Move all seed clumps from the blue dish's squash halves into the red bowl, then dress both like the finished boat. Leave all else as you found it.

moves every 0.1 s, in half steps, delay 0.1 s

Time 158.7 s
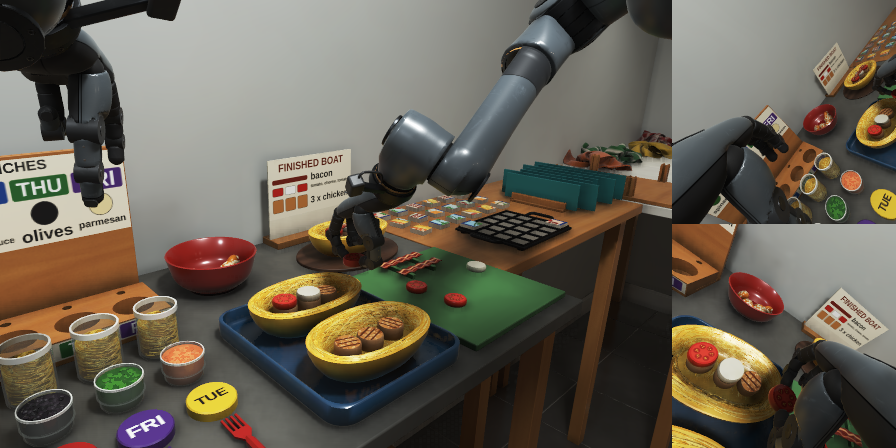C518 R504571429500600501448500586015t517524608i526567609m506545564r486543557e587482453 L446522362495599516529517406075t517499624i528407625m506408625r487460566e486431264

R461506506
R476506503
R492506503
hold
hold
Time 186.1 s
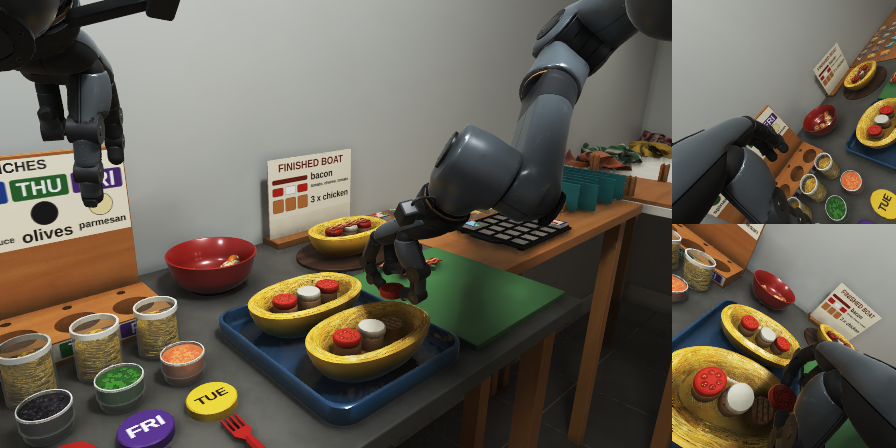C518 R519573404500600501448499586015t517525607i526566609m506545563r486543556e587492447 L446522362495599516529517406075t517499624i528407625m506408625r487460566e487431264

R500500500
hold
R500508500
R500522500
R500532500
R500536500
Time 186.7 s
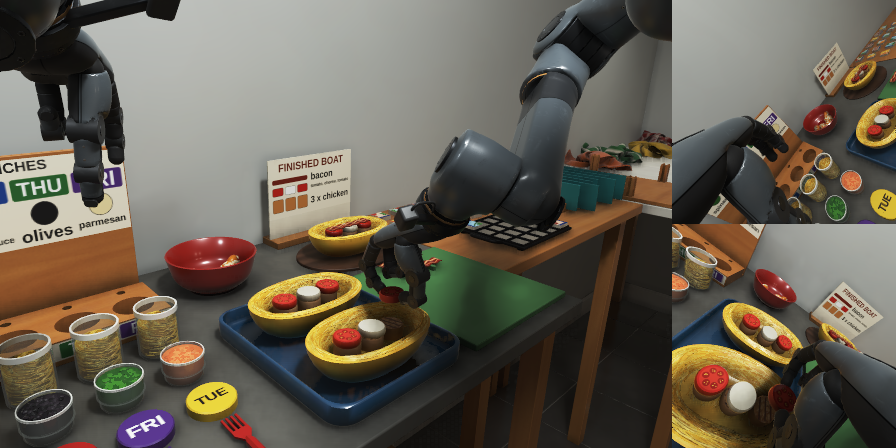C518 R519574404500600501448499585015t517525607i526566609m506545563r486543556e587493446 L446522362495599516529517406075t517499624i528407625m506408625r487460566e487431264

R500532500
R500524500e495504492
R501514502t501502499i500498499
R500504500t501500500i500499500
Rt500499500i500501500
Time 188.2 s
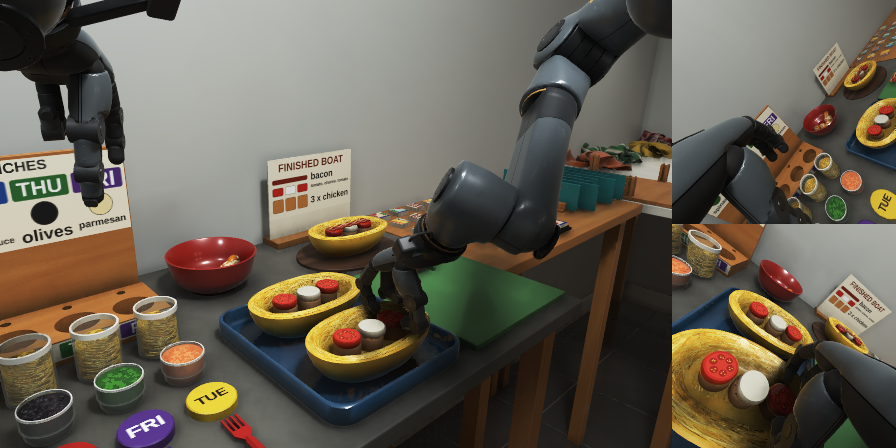C518 R519583404500600501448499585026t517517608i527575609m506544573r487540565e586496443 L446522362495599516529517406075t517499624i528407625m506408625r487460566e486431264

hold
R500488500
R500474500
R500460500
R500452500
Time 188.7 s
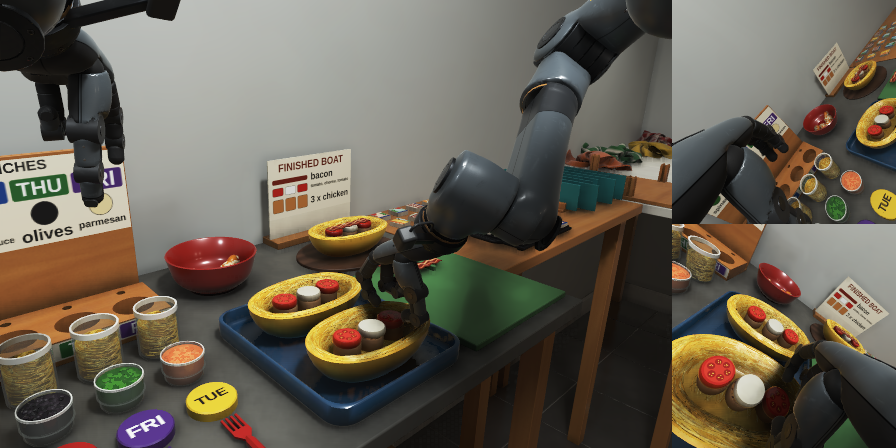C518 R519579404500600501448499585026t517518608i527575609m506544575r487540566e587495444 L446522362495599516529517406075t517499624i528407625m506408625r487460566e486431264

R500460500
R501474502e496486509
R500488500
hold
hold
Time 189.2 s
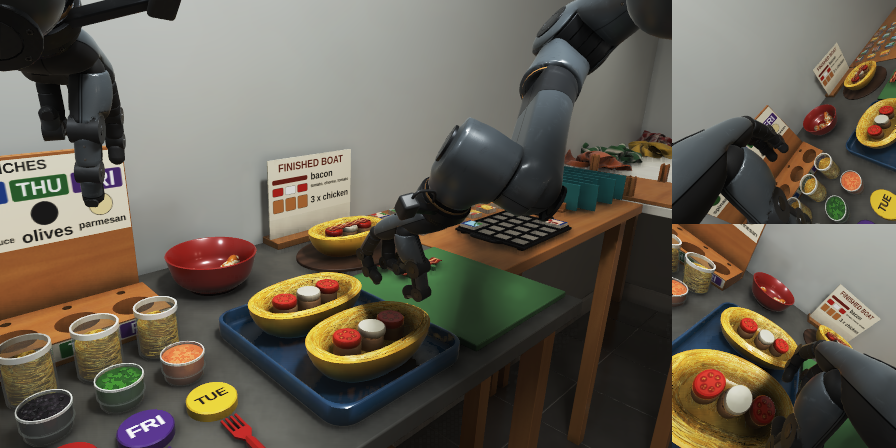C518 R519571404500600501448499586026t517518608i527575609m506544575r487540566e587491447 L446522362495599516529517406075t517499624i528407625m506408625r487460566e486431264

Rt500500501i500501502
Rt500496507i500507510
Rt500485514i501518515
Rt500475513i502523512
Rt500476507i501518505
hold
Rt500494499i500505499
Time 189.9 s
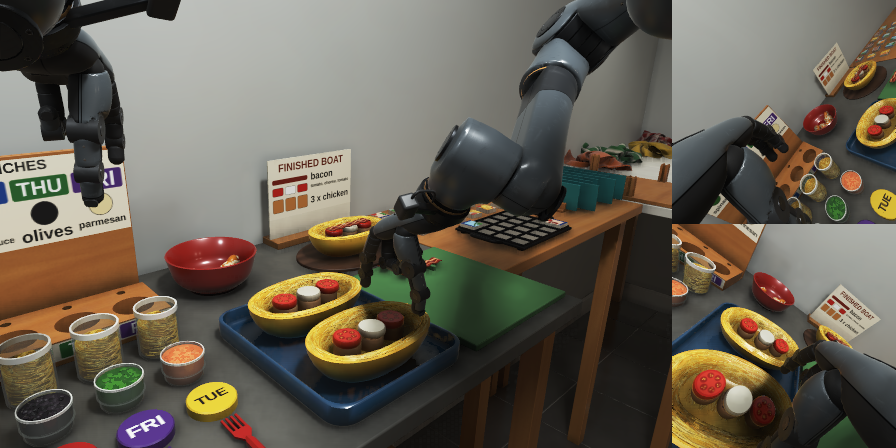C518 R519571404500600501448499586057t517498623i528598625m506544575r487540566e587491447 L446522362495599516529517406075t517499624i528407625m506408625r487460566e486431264

Rt500497499
hold
R502494506t500501500i500499500
R502484515i500499500
R508480538t500506502i499495501
R514482567500502500500t500511502i499492500
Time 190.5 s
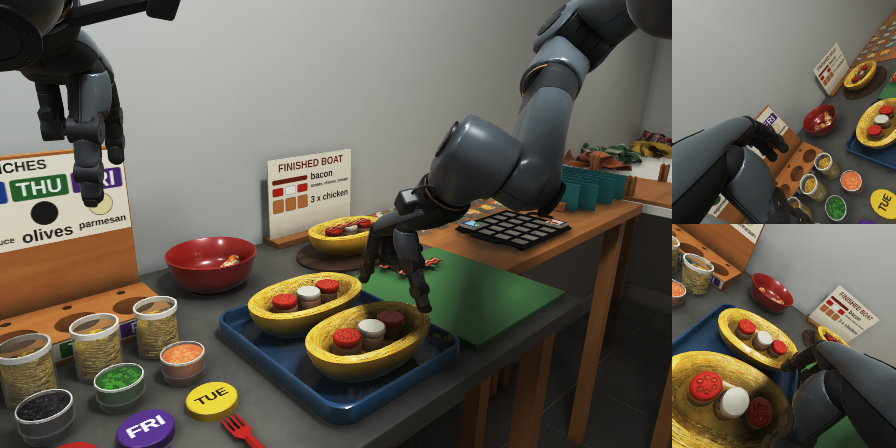C518 R519570405499600501448499585068t517488622i528601625m506544575r487540566e588490448 L446522362495599516529517406075t517499624i528407625m506408625r487460566e486431264

R518488591t500513501i499492499e545458540
R521496603500502500500t500510500e551454539
R521500608500504500500t500509499i499494499e552456533
R521500608501504502500t500510500i499490500e549460525
R520500606503504501500t500511500i499488500e549462521
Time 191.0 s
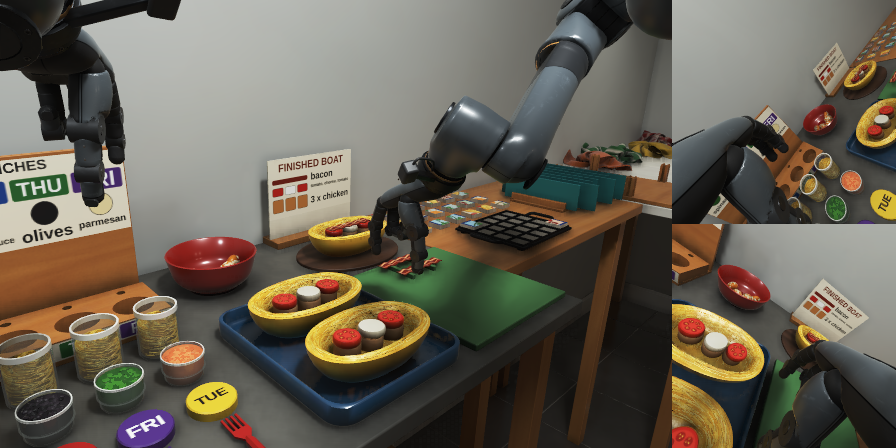C518 R523567430500600501450499587046t517504624i527589625m506544575r487540566e600480458 L446522362495599516529517406075t517499624i528407625m506408625r487460566e487431264

R520500606502504499500t500511500i499489500e544464517
R521500608500504500500t500509500i499488500e542466514
R520500606501504502500t500507500i500495500e537470510
R520504606t500507500i499494500e530476507
R520512601500502500500t500499499i500496499e524486504
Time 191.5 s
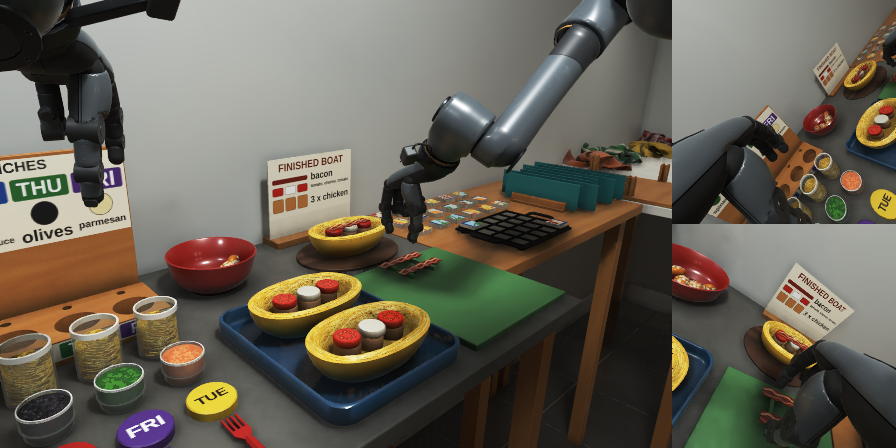C518 R528567459499600502453498588023t517519624i526572625m506544575r487540566e612470463 L446522362495599516529517406075t517499624i528407625m506408625r487460566e486431264

R517526582500502500500t500503499i499490498m500500497r500500498e512502500
R509542551t500503500i500499500m500501500r500500501e497520495
R503546524t500503500i500499500m500500501r500500501e490526492
R503536508t500500501i500503501e491524494
R502522499t500501500e497516495
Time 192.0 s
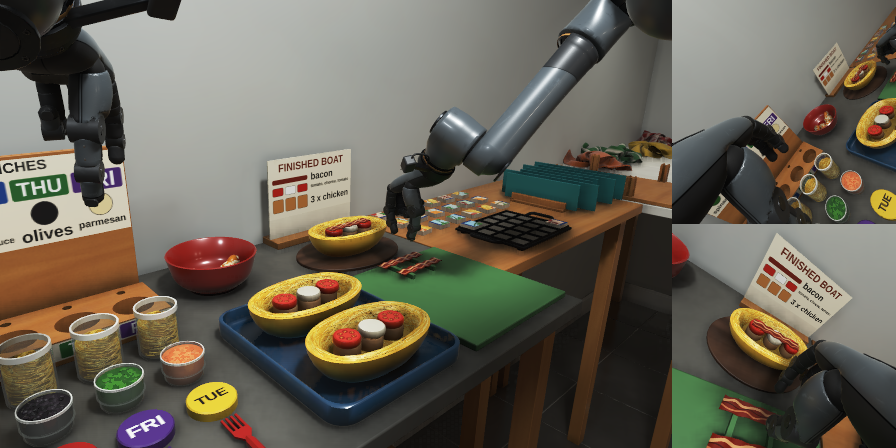C518 R531575478499600502454498589015t517523623i525566624m506544574r487540567e614471462 L446522362495599516529517406075t517499624i528407625m506408625r487460566e487431264

Re496508498
Ri500501500
hold
hold
R499514503501502502500
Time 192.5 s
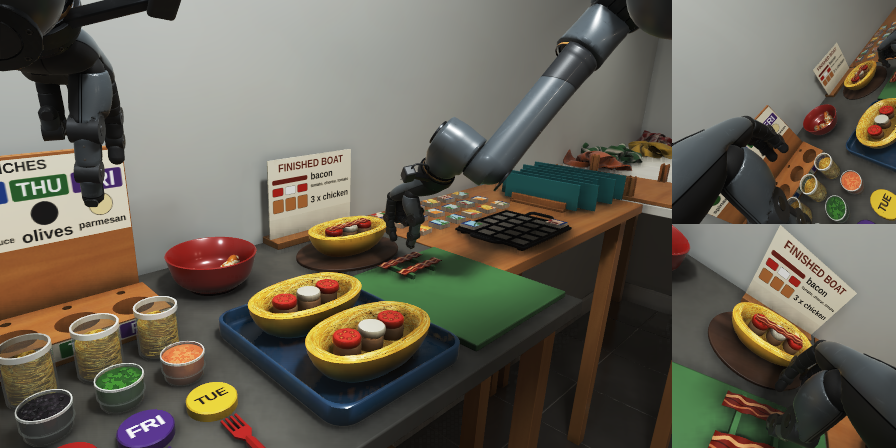C518 R532578478499600502454498589015t517524623i525568625m506544575r487540567e613473462 L446522362495599516529517406075t517499624i528407625m506408625r487460566e486431264

R498528501
R500536500
R500534500
R500528500
R500518500
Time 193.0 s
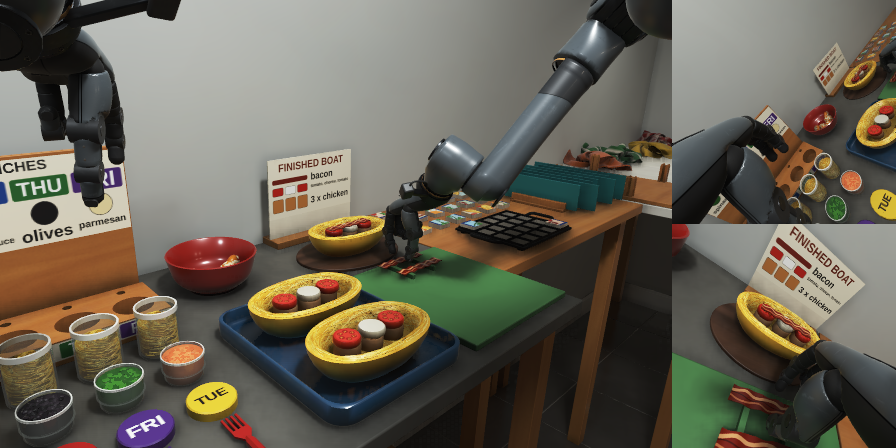C518 R531586478499600502455497589015t517524623i525568625m506544575r487540567e612479460 L446522362495599516529517406075t517499624i528407625m506408625r487460566e486431264

R500508500
hold
hold
Rt500502500i500497500
Rt500505500i500495500
hold
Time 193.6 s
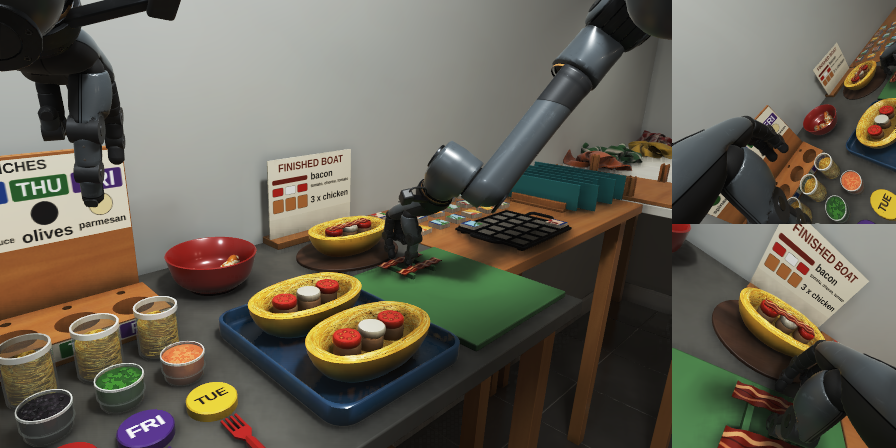C518 R531588478498600503455497589015t517525623i525567625m506544575r487540567e611481459 L446522362495599516529517406075t517499624i528407625m506408625r487460566e486431264

Rt500504500i500495500
Rt500503500i500495500
Rt500504500i500495500
Rt500503499i500497499m500500499r500500499
Rt501506498i500494497m500500497r500500497
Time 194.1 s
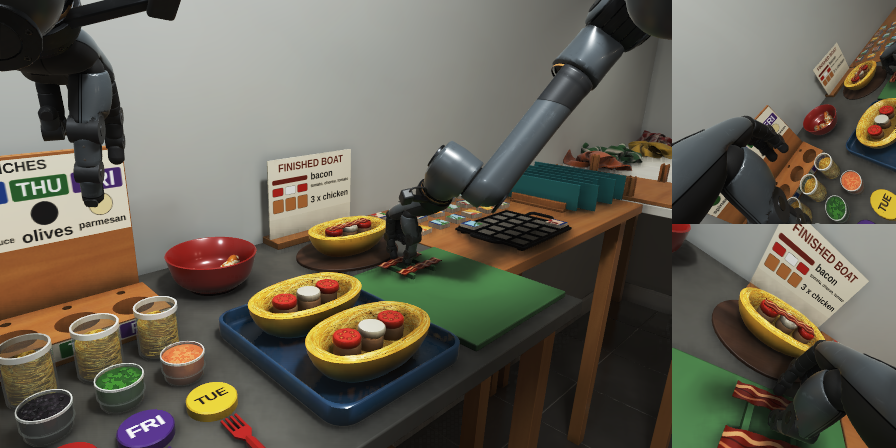C518 R531588478498600503455497589007t517529624i525562626m506544575r487540567e611481459 L446522362495599516529517406075t517499624i528407625m506408625r487460566e486431264

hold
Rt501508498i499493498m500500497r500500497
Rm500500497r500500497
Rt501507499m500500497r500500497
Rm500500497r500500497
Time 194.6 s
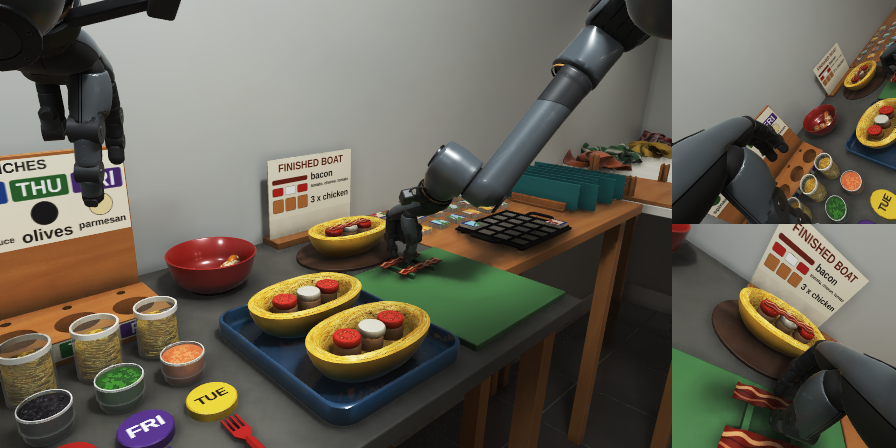C518 R531588478498600503455497589006t516530623i525561625m506544571r487541563e611481459 L446522362495599516529517406075t517499624i528407625m506408625r487460566e486431264

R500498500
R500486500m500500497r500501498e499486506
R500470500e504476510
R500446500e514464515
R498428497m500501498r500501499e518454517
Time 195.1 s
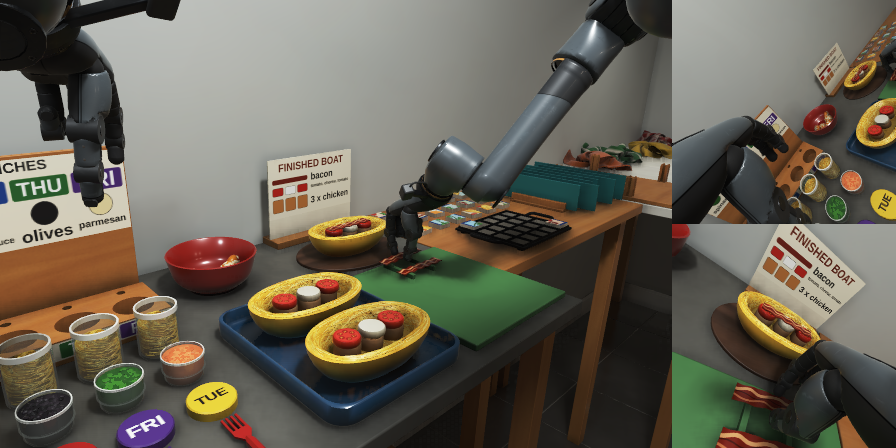C518 R531584478498600503455497589006t516530624i525560625m506544567r487541559e611478460 L446522362495599516529517406075t517499624i528407625m506408625r487460566e486431264

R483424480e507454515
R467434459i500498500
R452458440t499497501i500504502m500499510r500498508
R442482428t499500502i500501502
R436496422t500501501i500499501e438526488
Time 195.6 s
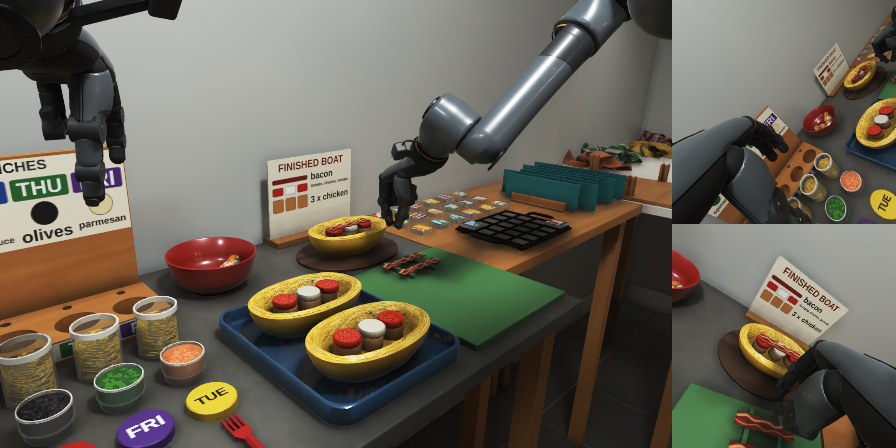C518 R525567470498600503455497589000t517536622i524555624m506544567r487541560e611470463 L446522362495599516529517406075t517499624i528407625m506408625r487460566e486431264

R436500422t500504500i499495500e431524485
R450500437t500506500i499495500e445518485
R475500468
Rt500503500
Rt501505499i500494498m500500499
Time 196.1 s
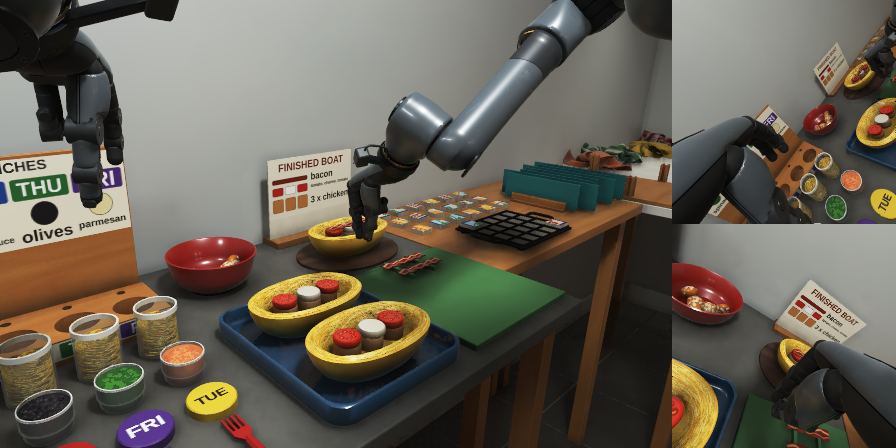C518 R511567452499600503455497589000t517540624i524552626m506544575r487540566e597475459 L446522362495599516529517406075t517499624i528407625m506408625r487460566e487431264

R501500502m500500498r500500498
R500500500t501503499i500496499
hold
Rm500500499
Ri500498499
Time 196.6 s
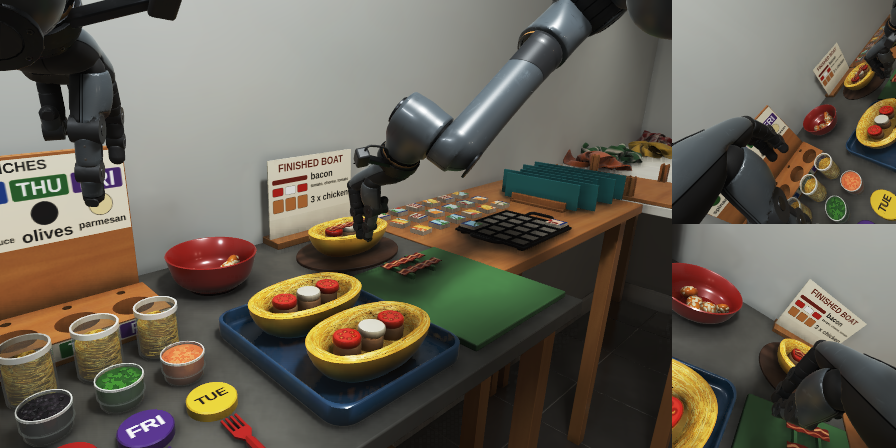C518 R512567453498600502455497589000t517540624i524551625m506544573r487540565e597475459 L446522362495599516529517406075t517499624i528407625m506408625r487460566e486431264

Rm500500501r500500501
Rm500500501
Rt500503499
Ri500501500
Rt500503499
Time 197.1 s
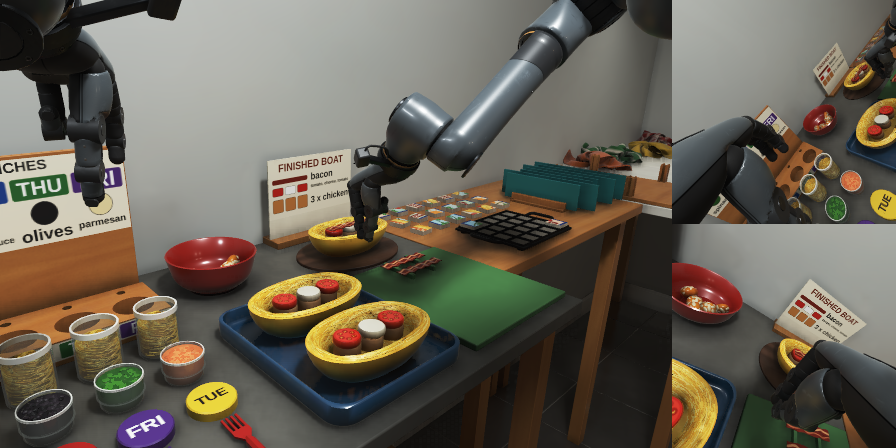C518 R512567453498600502455497589000t516538624i524549624m506544573r487540565e597475459 L446522362495599516529517406075t517499624i528407625m506408625r487460566e486431264

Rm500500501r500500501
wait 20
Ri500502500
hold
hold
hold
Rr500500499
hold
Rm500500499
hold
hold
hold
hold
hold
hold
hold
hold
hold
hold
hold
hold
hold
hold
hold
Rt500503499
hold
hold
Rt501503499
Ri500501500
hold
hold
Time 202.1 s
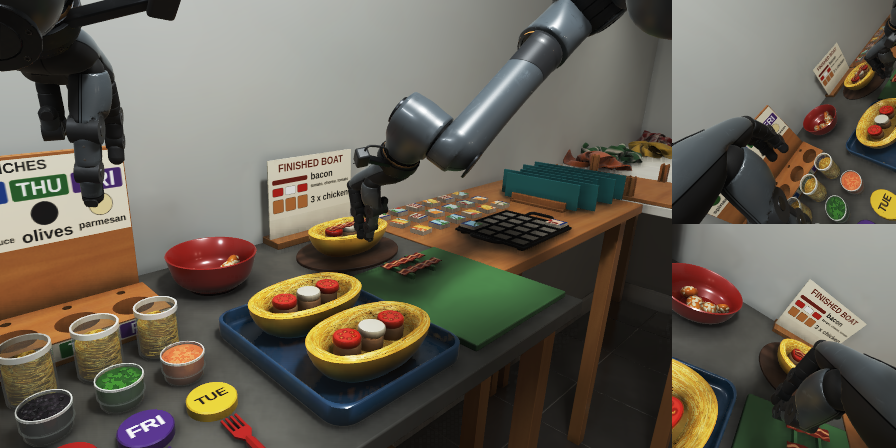C518 R511567453498600502455497589000t515539624i524549624m506544573r487540565e597475459 L446522362495599516529517406075t517499624i528407625m506408625r487460566e486431264

Rm500500499r500500499
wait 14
R508500509
R518500521t500500499i500504501
R536500538t500493500i501512502m500500501r500500501
R549500551t500487500i501516502m500500502r500500502e545478514
R557502563t501488500i502517501e551474513
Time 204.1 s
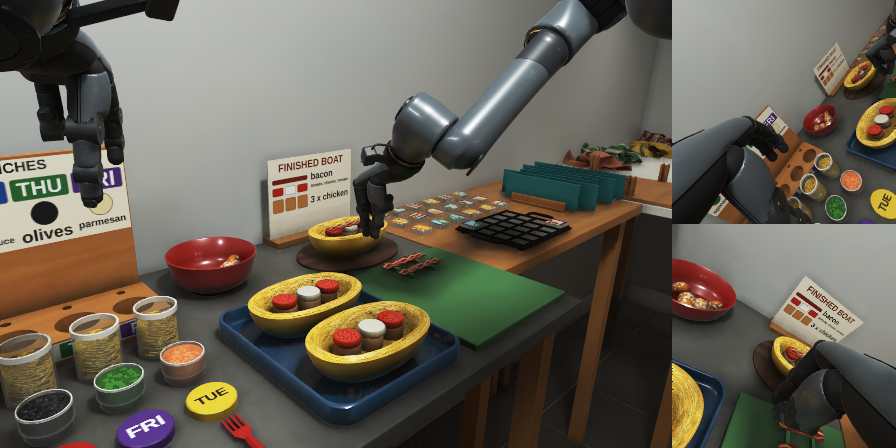C518 R515567457499600503455497589000t515537623i524551625m506544573r487540565e602474461 L446522362495599516529517406075t517499624i528407625m506408625r487460566e486431264

R561504570i501512499e556476509
R560514564i501506499m500500501e551484505
R552526555e536496501
R534538538500502500500t501500500
R516544518t500501500i500499499
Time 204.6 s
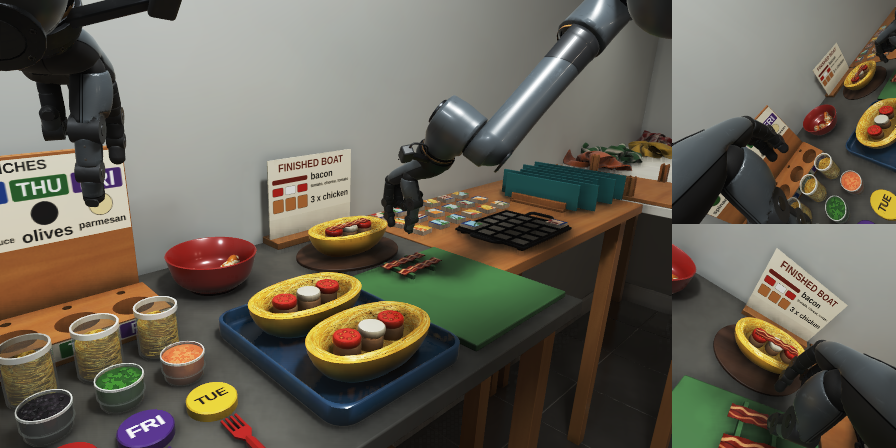C518 R531570475498600503455497589014t516525623i525568625m506544575r487540566e615469463 L446522362495599516529517406075t517499624i528407625m506408625r487460566e486431264

R503536505t500501500
R500524500t500501500i500499500
R500510500
hold
hold
